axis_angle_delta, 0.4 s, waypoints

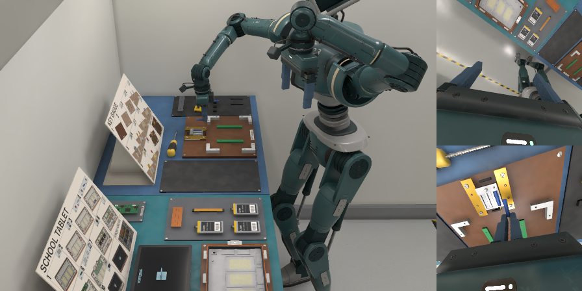R 369 -356 73, -6 3 -100, -37 -93 0, 7. L 359 379 521, 0 0 -100, 0 -100 0, 110. Base. Camera 960 1428 1109, -29 -80 -53, -94 34 0

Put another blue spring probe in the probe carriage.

right position: 2.7 4.2 -2.3; rotation: -0.37 -0.89 0.26 4.2; gripper: 0.0
left position: 0.0 0.0 0.0
base: 0.0 0.0 0.0
